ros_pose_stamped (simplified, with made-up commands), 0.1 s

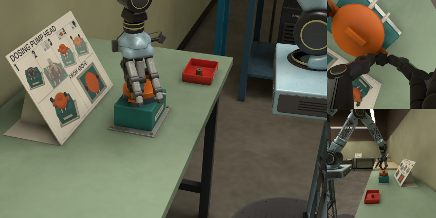R 584 187 149, -1 1 -100, -59 81 1, 23, tips 0 -24 175, 30 118 162, 0 22 177, -30 118 163. Camera 248 1566 856, 15 -86 -48, -98 -19 3
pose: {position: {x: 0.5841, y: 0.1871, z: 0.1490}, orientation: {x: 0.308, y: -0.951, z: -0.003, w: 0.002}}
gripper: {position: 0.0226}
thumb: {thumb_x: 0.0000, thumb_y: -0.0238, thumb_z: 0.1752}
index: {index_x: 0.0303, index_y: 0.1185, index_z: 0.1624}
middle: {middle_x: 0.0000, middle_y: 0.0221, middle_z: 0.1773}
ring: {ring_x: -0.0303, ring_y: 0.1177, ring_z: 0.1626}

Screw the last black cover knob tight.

pose: {position: {x: 0.5852, y: 0.1876, z: 0.1498}, orientation: {x: 0.106, y: -0.994, z: -0.002, w: 0.001}}
gripper: {position: 0.0077}
thumb: {thumb_x: 0.0000, thumb_y: -0.0113, thumb_z: 0.1703}
index: {index_x: 0.0303, index_y: 0.1104, index_z: 0.1684}
middle: {middle_x: 0.0000, middle_y: 0.0018, middle_z: 0.1694}
ring: {ring_x: -0.0303, ring_y: 0.1099, ring_z: 0.1680}
